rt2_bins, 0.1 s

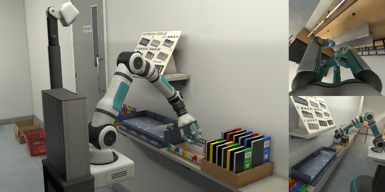R 615 14 88, 16 -47 -87, 98 0 18, 20, tips 0 -21 144, -14 4 118, 10 13 147, -10 14 147, 20 7 91. Base. Camera -464 -1158 637, 53 82 -19, 84 -55 -2

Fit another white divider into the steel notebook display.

0 128 128 124 128 128 128 223 128 128 128 128 128 128 128 128 128 128 128 128 128 128 128 128 128 128
